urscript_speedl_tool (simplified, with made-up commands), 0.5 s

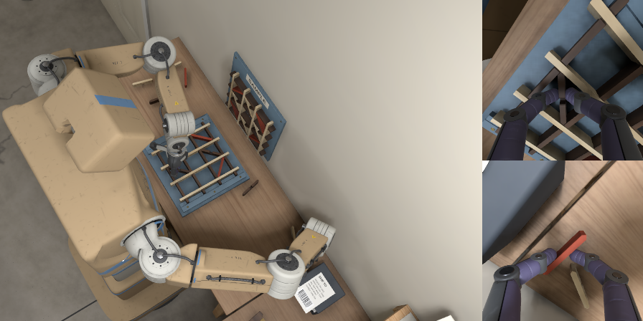R 355 1561 276, 0 100 0, -96 0 27, 16, tips 0 -16 146, 0 17 146. L -58 1547 563, -1 100 -7, 21 7 97, 4, tips 0 10 146, 0 -10 147. Base. Camera 2444, 10 93 36, 99 -10 0

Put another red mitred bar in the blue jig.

right: speedl(in_tool([0.000, 0.000, 0.000, 0.00, 0.00, 0.00]), a=5)
right: rq_move(252)
right: set_thumb([0.000, 0.014, 0.000])
right: set_index([0.000, -0.010, 0.000])
left: speedl(in_tool([0.000, 0.000, 0.000, 0.00, 0.00, 0.00]), a=5)
left: rq_move(223)
left: set_thumb([0.000, 0.013, 0.001])
left: set_index([0.000, -0.013, 0.000])
set_base([0.000, 0.000, 0.000])
